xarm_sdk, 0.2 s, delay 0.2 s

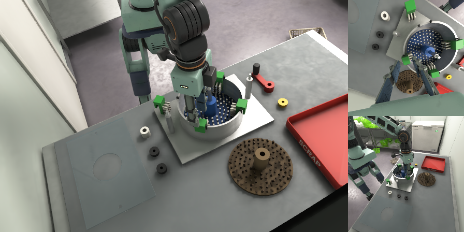R 582 102 998, 0 0 -100, -87 50 0, 42. Base. Camera 1020 76 1578, -60 -5 -80, 11 98 -14
arm.set_servo_cartesian([581.8, 102.2, 998.3, 179.9, 0.2, -119.8])
arm.set_gripper_position(260)
base.move(0.0, 0.0, 0.0)

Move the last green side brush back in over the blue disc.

arm.set_servo_cartesian([533.3, 60.8, 1020.7, 179.8, -0.2, -152.7])
base.move(0.0, -0.1, 0.0)
